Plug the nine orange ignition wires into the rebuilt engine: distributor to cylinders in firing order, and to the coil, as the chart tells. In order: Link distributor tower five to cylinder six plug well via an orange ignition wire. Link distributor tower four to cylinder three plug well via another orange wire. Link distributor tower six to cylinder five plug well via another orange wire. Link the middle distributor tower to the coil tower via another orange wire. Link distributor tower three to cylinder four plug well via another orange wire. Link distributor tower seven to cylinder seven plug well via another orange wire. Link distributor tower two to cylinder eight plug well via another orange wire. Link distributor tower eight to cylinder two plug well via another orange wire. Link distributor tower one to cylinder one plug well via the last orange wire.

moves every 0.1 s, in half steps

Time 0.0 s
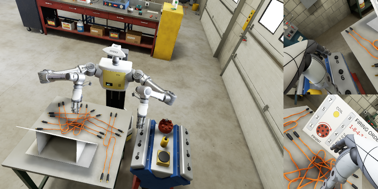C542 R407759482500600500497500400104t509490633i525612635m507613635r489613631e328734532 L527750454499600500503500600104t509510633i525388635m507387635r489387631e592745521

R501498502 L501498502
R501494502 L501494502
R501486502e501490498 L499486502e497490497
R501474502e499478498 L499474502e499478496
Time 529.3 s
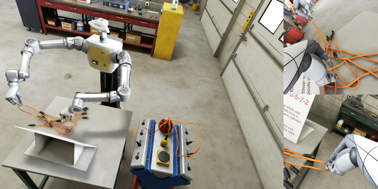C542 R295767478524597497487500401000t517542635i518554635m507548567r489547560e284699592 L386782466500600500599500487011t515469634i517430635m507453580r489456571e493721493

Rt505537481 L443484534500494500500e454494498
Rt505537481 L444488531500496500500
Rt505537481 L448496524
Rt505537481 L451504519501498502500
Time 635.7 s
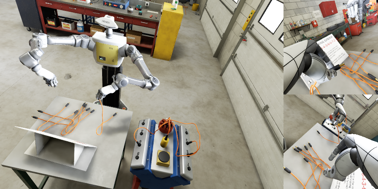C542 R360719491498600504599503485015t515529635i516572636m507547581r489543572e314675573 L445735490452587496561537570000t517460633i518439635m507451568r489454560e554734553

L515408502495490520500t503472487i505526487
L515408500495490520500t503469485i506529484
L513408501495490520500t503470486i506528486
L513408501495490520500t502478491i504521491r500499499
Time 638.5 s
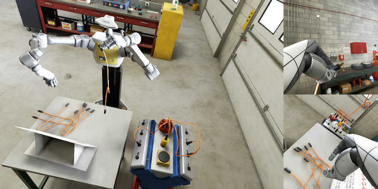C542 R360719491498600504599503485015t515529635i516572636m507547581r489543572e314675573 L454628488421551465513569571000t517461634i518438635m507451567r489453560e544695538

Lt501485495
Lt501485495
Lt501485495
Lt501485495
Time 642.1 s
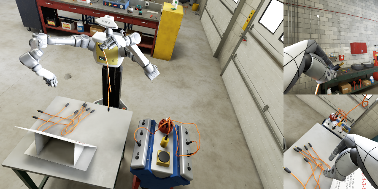C542 R360719491498600504599503485015t515529635i516572636m507547581r489543572e314675573 L454628488421550465513569571000t517461634i517439635m507451568r489453560e544695538

Lt501485495
Lt501485495
Lt501485495
Lt500485495
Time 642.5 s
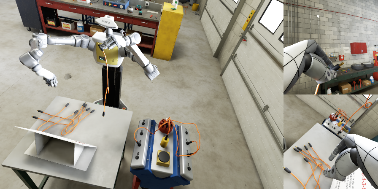C542 R360719491498600504599503485015t515529635i516572636m507547581r489543572e314675573 L454628488421550465513569571000t517461634i517439635m507451568r489453560e544695538

Lt500485495
Lt500485495
Lt500485495
Lt500485495
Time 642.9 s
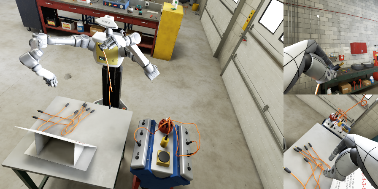C542 R360719491498600504599503485015t515529635i516572636m507547581r489543572e314675573 L454628488421550465513569571000t517461634i517439635m507451568r489453560e544695538

Lt500485495
Lt500485495
Lt500485495
Lt500485494
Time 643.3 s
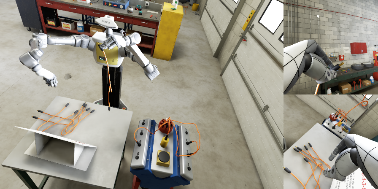C542 R360719491498600504599503485015t515529635i516572636m507547581r489543572e314675573 L454628488421550465513569571000t517461634i517439635m507451568r489453560e544695538

R502502501 L498498507t500485494
R506508498 L492498510t500485495
R511518493 L483498515t500485495
R518528489 L472500520t500485495
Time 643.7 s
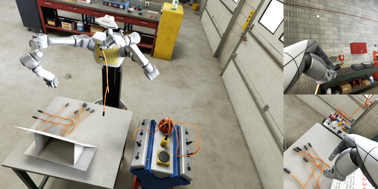C542 R361721490498600504599503485015t515529635i516572636m507547581r489543572e314676572 L452628489421550465513569571000t517462634i517439635m507451568r489453560e543695538

R525542483 L462500528t500484495i502514495
R529554478 L451502535t501482493i503516493
R534564473 L441502542t501478492i504520492
R538570470e535536460 L435502546t502475490i505523489
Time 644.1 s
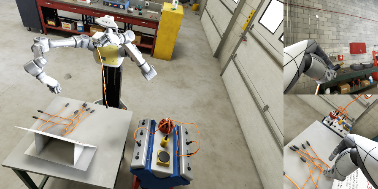C542 R366732485498600504599503485015t515529635i516572636m507547581r489543572e318682567 L442629495421550465513569571000t517461634i518439635m507451568r489453560e537694535

R539576467498498501500e541538458 L432502549t502472488i504527487
R541574469e544540455 L432504549t503469485i504530484
R539570469 L435504546t503467484i506531483
R536566472 L443510542t503468484
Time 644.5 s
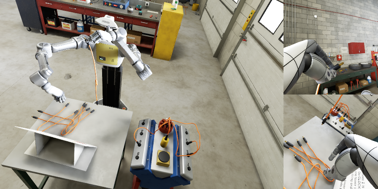C542 R375747478498600504599503486015t515529635i516572636m507547581r489543572e326689559 L428630504421550465513569571000t517460633i518439635m507451568r489453560e526691531

R531556477 L452518531t503468485
R525544483 L464524522t503469485
R520528489 L475532508t503469485
R513518493 L485538500t503468485
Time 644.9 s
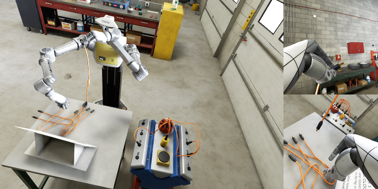C542 R380757473498600504599503486015t515529635i516572636m507547581r489543572e332696555 L419635508421551465513569571000t517460633i518439635m507451568r489453560e520694529

R508510498 L491544490t502473488i505527486
L497546480t501481492i503520491m500500499r500500499
R501498504 L498548469t500487496i502514495
L497548466t500487496
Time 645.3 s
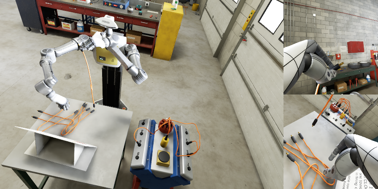C542 R381759473498600504599503486015t515529635i516572636m507547581r489543572e333697555 L418645503421551465513569571000t517461633i518439635m507451567r489453559e520703529

L498546459t500485495e508548506
L498542451499500502500t501480492i503518492r500500501e506544507
L499540442t502477490i504522490m500500501e506540507
L498536438t502474489i505525488
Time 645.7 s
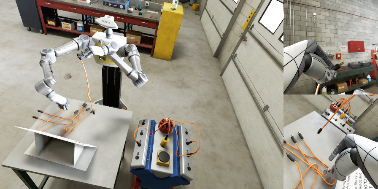C542 R381759473498600504599503486015t515529635i516572636m507547581r489543572e333697555 L417655493421550465513569571000t517461634i517439635m507451567r489453560e522711531

L497530435500500500500t501478491i504521490
L497526433t500485495i502515494m500500499r500500499
L498522428t500485495
L499518426t501481493i503518493
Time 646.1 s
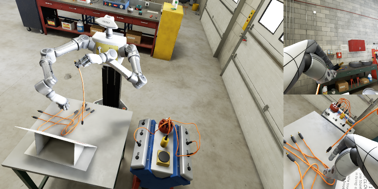C542 R381759473498600504599503486015t515529635i516572636m507547581r489543572e333697555 L416661478421550466513569571000t517461634i517439635m507451567r489453559e521715531

L499516426t501477491i504522491r500500501
L499516432t502474489i505525488m500500501
L499512442t503471486i504528485
L501508454t503467484i505531483
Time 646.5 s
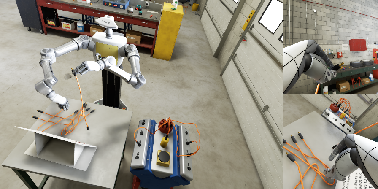C542 R381759473498600504599503486015t515529635i516572636m507547581r489543572e333697555 L416664463421550466513569571000t517461634i518439635m507451567r489453560e519715530

L500504469t503467484
L499502482t503468484
L500500494t503468484e496498499
Lt503468484e500498500
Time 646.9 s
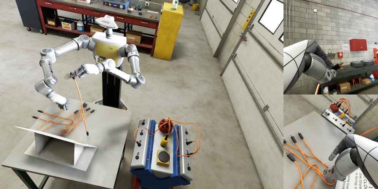C542 R381759473498600504599503486015t515529635i516572636m507547581r489543572e332697555 L416665458421550465513569571000t517460633i517439635m507451568r489453560e517715530

Lt502473488i505527487
Lt501481492i504520491m500500499r500500499
Lt500487496i502513495
Lt500487495
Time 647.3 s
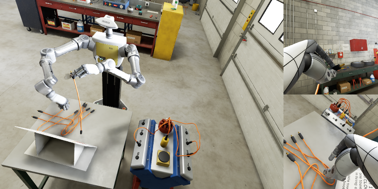C542 R381759473498600504599503486015t515529635i516572636m507547581r489543572e333697555 L416665458421550465512569571000t517460633i521439635m507451567r489453560e518714530

Lt500486495i498514494
Lt501485495m500500501
Lt501485495
Lt501485495
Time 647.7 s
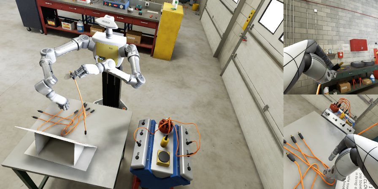C542 R381759473498600504599503486015t515529635i516572636m507547581r489543572e333697555 L416666458421550465512569571000t517461634i517439635m507451567r489453559e518714530

Lt501485495r500500501
Lt501485495
Lt501485495
Lt501485495
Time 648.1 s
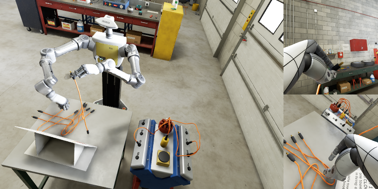C542 R381759473498600504599503486015t515529635i516572636m507547581r489543572e333697555 L416666458421550465512569571000t517462634i517439635m507451568r489453560e518714530

Lt501485495
Lt501485495
Lt501485495
Lt501485495
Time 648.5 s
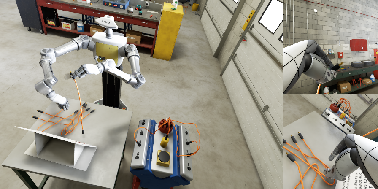C542 R381759473498600504599503486015t515529635i516572636m507547581r489543572e333697555 L416666458421550465512569571000t517462634i517439635m507451568r489453560e518714530

Lt501485495
Lt501485495
Lt501485495
Lt501485495
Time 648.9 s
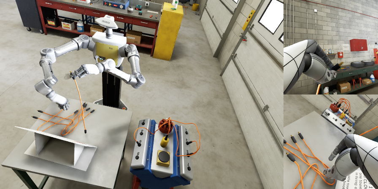C542 R381759473498600504599503486015t515529635i516572636m507547581r489543572e333697555 L416666458421550465512569571000t517462634i517439635m507451568r489453560e518714530

Lt501485495
Lt501485495
Lt501485495
Lt501485495
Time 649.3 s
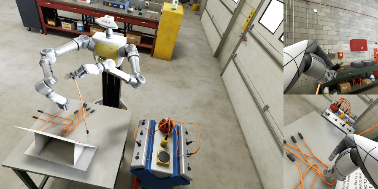C542 R381759473498600504599503486015t515529635i516572636m507547581r489543572e333697555 L416666458421550465512569571000t517462634i517439635m507451568r489453560e518714530

Lt501485495
Lt501485495
Lt501485495
Lt501485495
